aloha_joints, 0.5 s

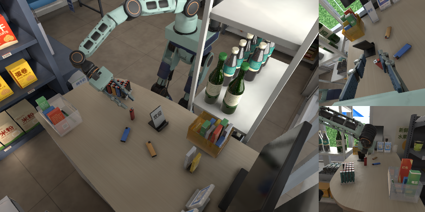R joints 21 75 36 43 20 85 -93, 660 123 126, -17 83 -53, 96 2 -26, 40. Torso joints 382. Base. Camera 1054 640 866, -49 -40 -77, -64 77 0
[0.374, 1.317, 0.634, 0.743, 0.343, 1.491, -1.619, 0.29, 0.382, 0.000, 0.000, 0.000]

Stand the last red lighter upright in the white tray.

[0.231, 1.083, 0.385, 0.916, 0.324, 1.344, -0.791, 0.29, 0.382, 0.000, 0.000, 0.000]
